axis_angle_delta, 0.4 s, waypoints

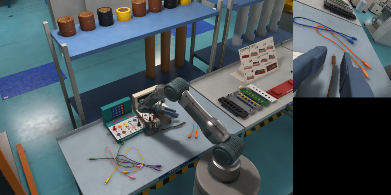R 541 -81 95, -39 -79 -47, -92 34 20, 32. Base. Camera -483 817 1347, 65 -42 -63, -57 -82 -3

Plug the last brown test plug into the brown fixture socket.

position: -1.9 -2.4 -4.1; rotation: -0.56 0.07 0.82 11.5
base: 0.0 0.0 0.0
